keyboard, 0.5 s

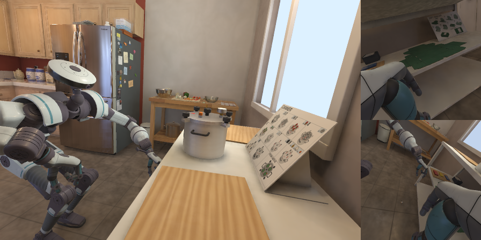R -428 463 627, -1 100 1, 57 0 82, 26, tips 21 26 153, 22 90 155, 9 54 93. L -132 709 1141, 3 93 -37, -91 18 37, 26, tips 21 -26 153, 22 -90 155, 8 -54 93. Base. Camera 1213, 2 24 97, 100 -8 0

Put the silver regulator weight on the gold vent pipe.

L> a16 f115 s20 k9 q15 j6
